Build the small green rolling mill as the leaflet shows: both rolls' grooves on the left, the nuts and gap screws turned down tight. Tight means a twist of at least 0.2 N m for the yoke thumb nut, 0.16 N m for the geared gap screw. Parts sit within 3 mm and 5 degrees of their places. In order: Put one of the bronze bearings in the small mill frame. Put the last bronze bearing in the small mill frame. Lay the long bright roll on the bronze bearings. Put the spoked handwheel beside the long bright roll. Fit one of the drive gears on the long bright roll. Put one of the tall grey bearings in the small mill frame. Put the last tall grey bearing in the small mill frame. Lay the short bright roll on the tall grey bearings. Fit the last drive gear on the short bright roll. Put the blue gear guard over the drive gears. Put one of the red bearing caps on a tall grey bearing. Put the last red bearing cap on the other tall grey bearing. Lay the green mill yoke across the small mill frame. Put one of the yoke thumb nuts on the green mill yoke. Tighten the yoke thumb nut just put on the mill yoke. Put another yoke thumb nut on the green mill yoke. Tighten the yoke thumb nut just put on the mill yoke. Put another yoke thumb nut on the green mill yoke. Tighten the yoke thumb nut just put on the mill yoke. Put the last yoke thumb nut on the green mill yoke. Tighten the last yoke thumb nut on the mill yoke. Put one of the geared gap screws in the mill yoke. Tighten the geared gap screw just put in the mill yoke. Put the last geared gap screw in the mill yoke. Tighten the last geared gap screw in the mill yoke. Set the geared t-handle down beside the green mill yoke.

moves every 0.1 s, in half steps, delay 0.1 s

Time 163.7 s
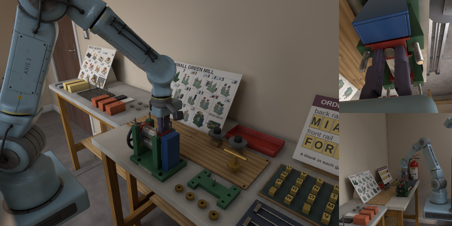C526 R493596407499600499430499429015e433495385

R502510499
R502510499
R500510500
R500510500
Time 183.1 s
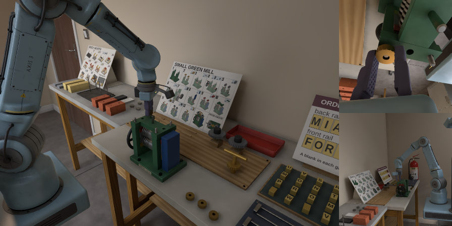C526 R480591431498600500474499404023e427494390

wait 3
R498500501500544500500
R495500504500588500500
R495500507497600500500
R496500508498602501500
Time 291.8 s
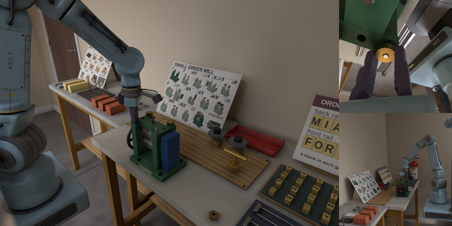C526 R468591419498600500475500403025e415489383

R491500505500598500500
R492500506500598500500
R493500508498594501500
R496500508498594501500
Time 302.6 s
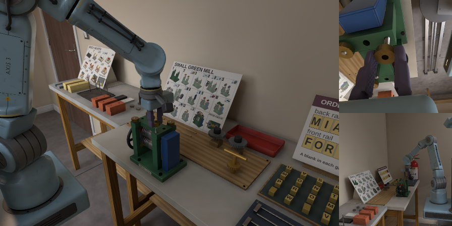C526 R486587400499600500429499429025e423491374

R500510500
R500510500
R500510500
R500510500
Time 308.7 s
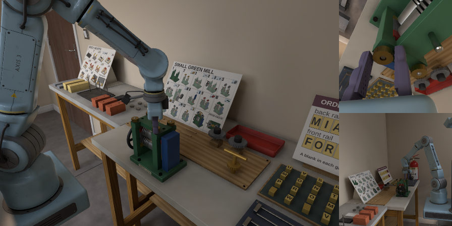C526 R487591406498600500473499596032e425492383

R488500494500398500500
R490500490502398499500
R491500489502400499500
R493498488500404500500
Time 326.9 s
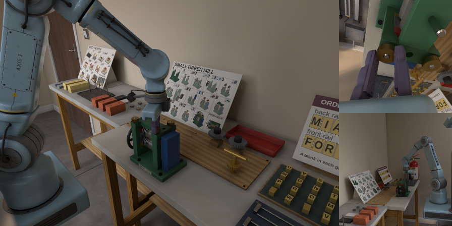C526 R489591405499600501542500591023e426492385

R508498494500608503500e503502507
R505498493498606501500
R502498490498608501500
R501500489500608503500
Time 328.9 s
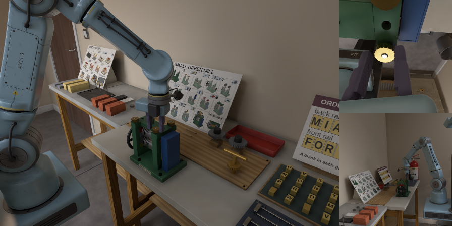C526 R492591402499600501596501473032e426493389

R501500514499392498500
R498500514500392500500
R493500513502390499500
R492500512502390499500
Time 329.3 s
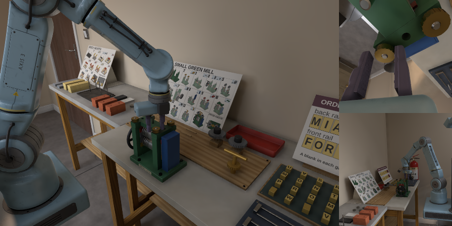C526 R491591405499600501585501553032e427493388

R489500512500392500500e499498483
R489500509500392500500
R487500503500394500500
R484500503502396499500
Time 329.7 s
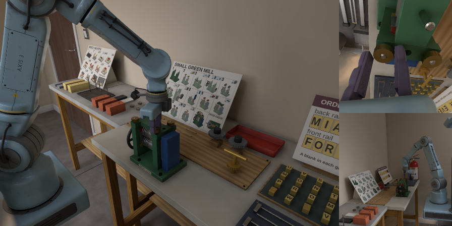C526 R489591406498600500518500598032e426492384

R484500500502396499500
R486498496500396497500
R488500494499398498500
R488500492500400500500
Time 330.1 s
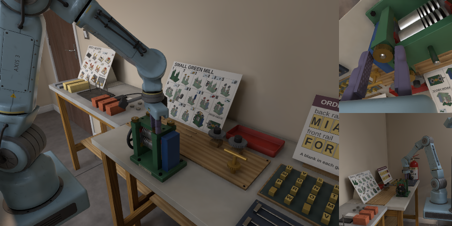C526 R486591406499600500443499582032e424492382

R490500490500398500500
R493500488500400500500
R496500488500402500500
R499500486502400499500e501500479
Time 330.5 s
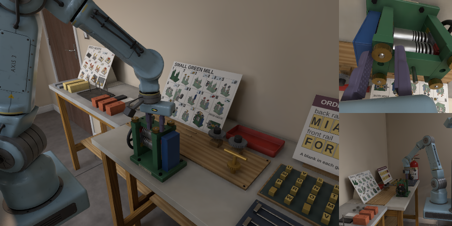C526 R484591403498600500402499520032e423491379

R499500486502400499500
R503500485500402500500
R507500489500400500500
R510500490500398500500
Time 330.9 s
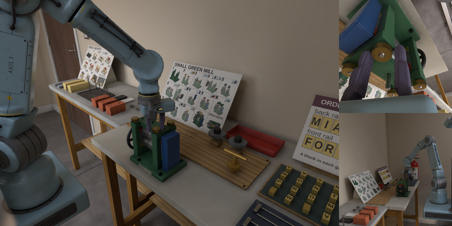C526 R484591401499600500411499455032e424491376

R512500493500398500500
R510500497501412502486
R506500501501454502500
R504500502502486499500
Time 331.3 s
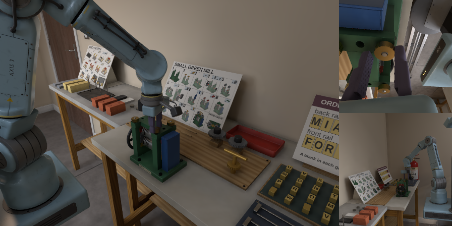C526 R487591400499600500460499408025e426492372

R501500502
hold
hold
R500500500500500500490
hold
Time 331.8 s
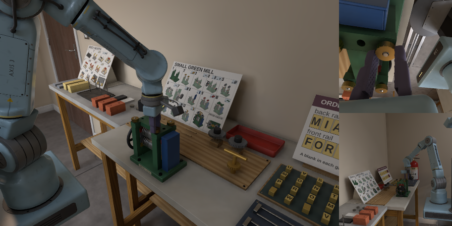C526 R487591400499600500461500408024e426492372

hold
R498500501500524500500
R495500504500550500500
R494500505498574501500
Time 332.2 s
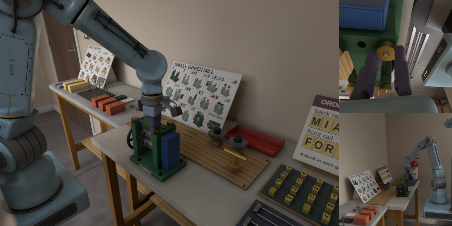C526 R486591400499600500445500417023e426492373

R492500506498592501500
R493500508498598501500
R493500508498600501500
R496500508498598501500
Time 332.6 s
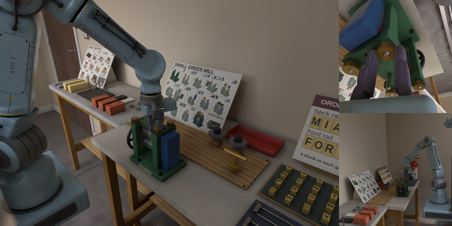C526 R485591402499600500403499474023e424491377

R496500508498600501500
R499500508498602501500
R499500508500602503500e503502507
R501500507500600503500
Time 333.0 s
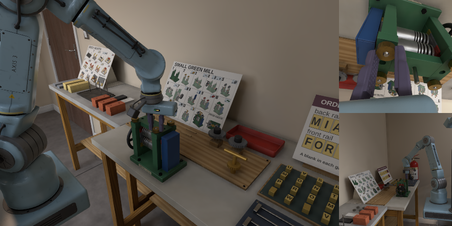C526 R486591404499600500413499549023e424492380

R502500506500598503500
R502500506500598503500
R500500503500574503500
R498500501500548503500
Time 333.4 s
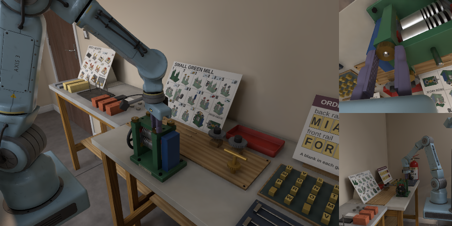C526 R488591405500600500462499592023e425492382

R498500501500536503500
R498500501500534503500
R497500503500534503500
R497500503501536502500
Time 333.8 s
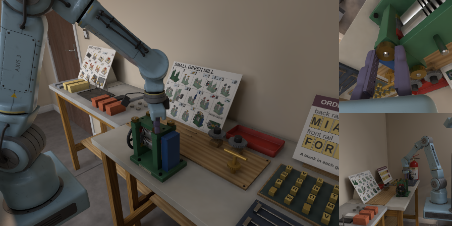C526 R488591405499600500487500599023e425492383

R497500500500486500500
hold
hold
hold
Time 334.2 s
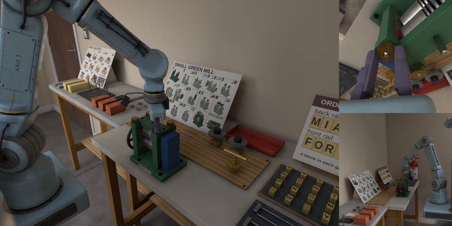C526 R488591405499600500482500598023e425492383

hold
R503500500500522500500
R506500501500546500500
R506500501500556500500
R504500499500558500500
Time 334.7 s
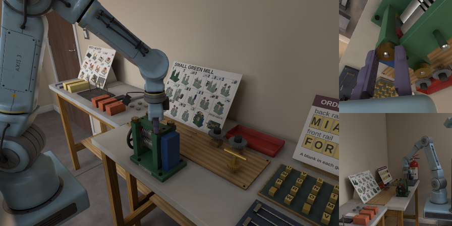C526 R489591405499600500503500600024e426492384

R506500498500560500500
R506500495500558500500
R505500496500556500500
R503500495500552500500
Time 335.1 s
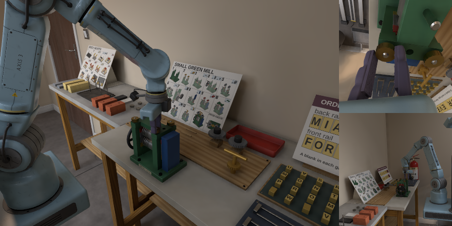C526 R490591405500600500545500589025e426492386

R502500496500532503500
hold
R499500498500500500500
hold
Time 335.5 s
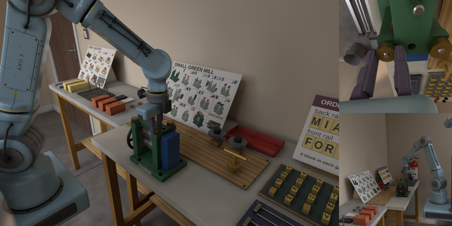C526 R490591405499600500562501578024e426493386

hold
R500500497500516500500
R502500496500532500500
R500500497500524500500
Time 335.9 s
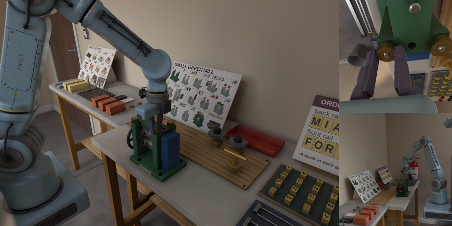C526 R490591405499600500570500571024e426493387

hold
hold
R499500498500502500510
R499500498500502500508
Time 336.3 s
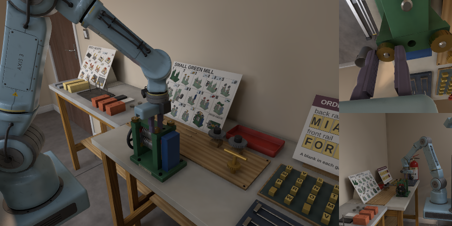C526 R490591404499600500573500568025e426493387

hold
hold
R499500498
R501498502
R504492502
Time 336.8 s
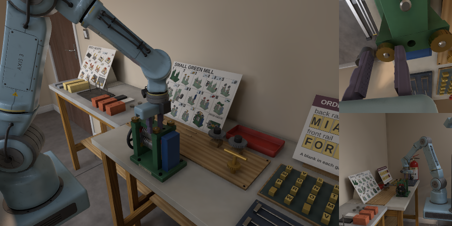C526 R491591405499600501574500568032e426493387

R504468502
R507448505500494500500
R532460523500474500500
R562488545500452500500
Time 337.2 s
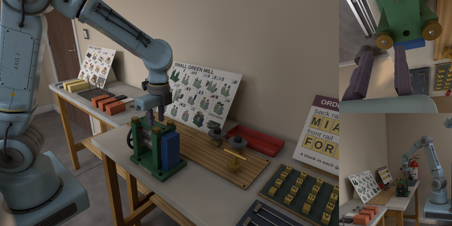C526 R494583407499600501568500574032e425492387

R578502558500442500500
R578500558499440498512
R576500557499440498500e572538514
R573504556500440500500
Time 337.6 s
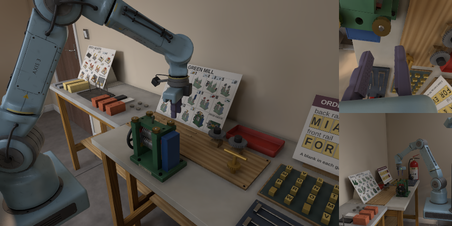C526 R511583419499600499529501596039e441500391

R573506552502440499500
R570514552500440497500
R566526550500440497500
R560538546502440499500
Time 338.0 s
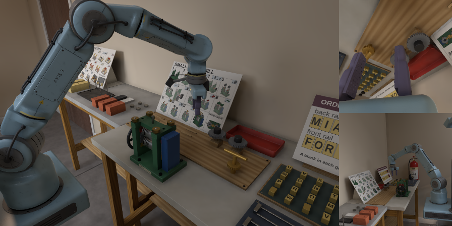C526 R526586431500600499483500598044e456511396

R557550542499442498500
R554562541499440498500
R551568541500442497500
R547564537500446497500
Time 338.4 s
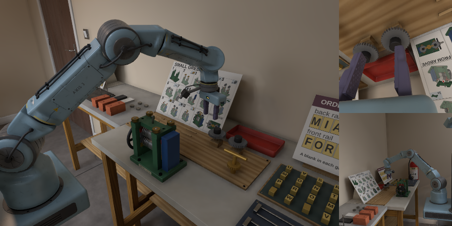C526 R538599440500600499441501581044e469526401

R530540522499466498500
R508514507500488500500
hold
hold
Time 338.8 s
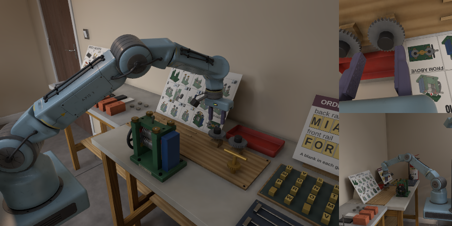C526 R542604443500600499429501571044e473532403

hold
hold
R509520505
R517540512
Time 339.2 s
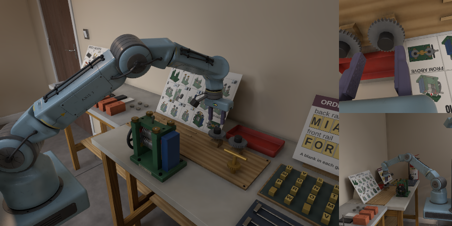C526 R542605443501600499429501571044e474533404

R517548512
R512538506
R508532501502500499500
R506528498
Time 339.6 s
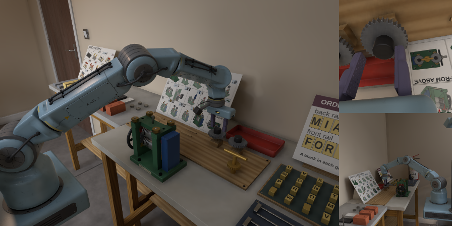C526 R545615444501600499429501571044e477539405

R502516496
R502506499
R500502500
R500502500500500500460
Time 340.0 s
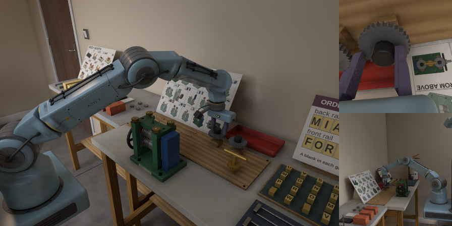C526 R546617444501600500429501571044e478540405

R500500500500500500460
R502500499500500500460
R502500499500500500465
hold
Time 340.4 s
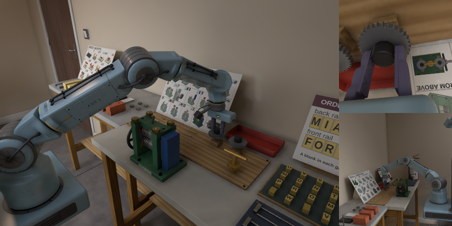C526 R546617444501600500429501571029e478540405

hold
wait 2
R500476500
R499452498
R500438500
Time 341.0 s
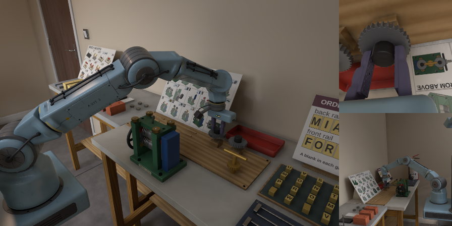C526 R546614444500600500429500571029e477538405

R496434498500496500500
R475420494498476501500
R453400489500456500500e459430468
R440392486500446500500
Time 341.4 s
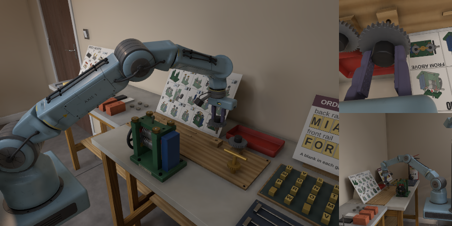C526 R542598443500600500421500562029e471528402

R439394485500444500500
R435398486500444500500
R428402484500442500500
R417420479498440501500
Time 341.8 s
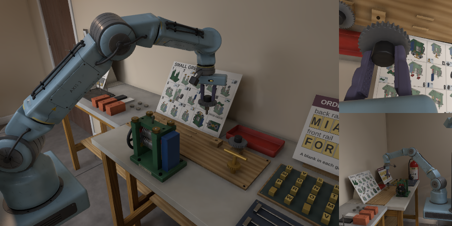C526 R528575440500600500403500524029e458512394

R402444476498440501500
R392470474500442500500
R385488472500444500500
R382496471500444500500
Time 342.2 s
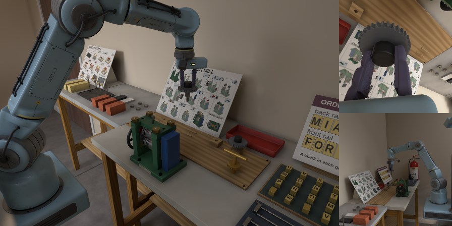C526 R507565435500600500402500479029e439498386

R382500471500444500500
R386504473498442501500
R399514476498444501500
R424544479500462500500
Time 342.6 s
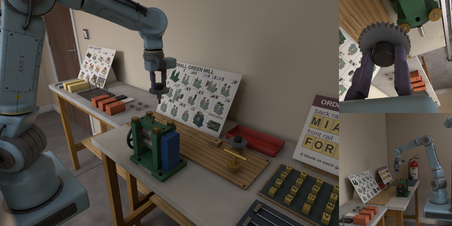C526 R482566429500600500420499440029e416489382

R449568482501482502500
R477550490
hold
hold
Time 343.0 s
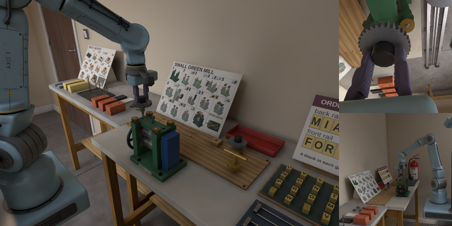C526 R472576426499600500429499430029e413489382

hold
hold
R499502498
R499506498502500499500
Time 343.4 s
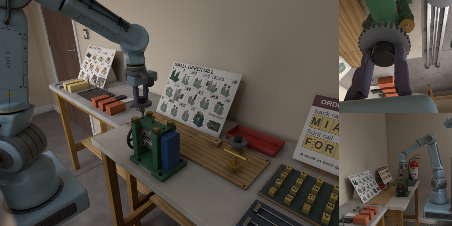C526 R472576426499600500429499430029e413489382

R500508500
R500508500
R500508500
R500506500
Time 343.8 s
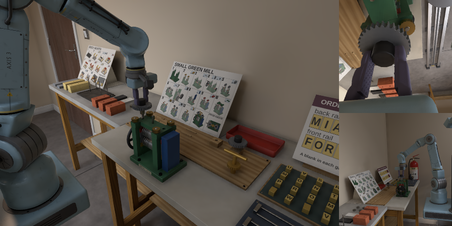C526 R472578426499600500429500430029e414489382

R500506500
R500508500
R500508500
R500506500
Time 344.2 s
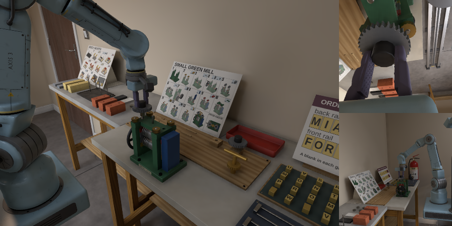C526 R472581426499600501429500430029e416489382

R500506500
R500506500e511502494
R502504499
hold
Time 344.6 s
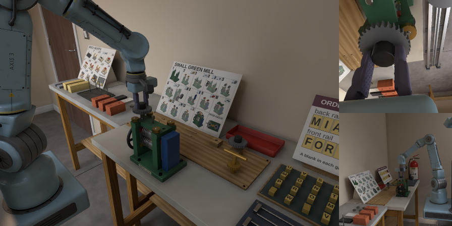C526 R472582426499600501429500430029e417489381

R500498500
hold
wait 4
R498498504500540500500
R495498509500582500500
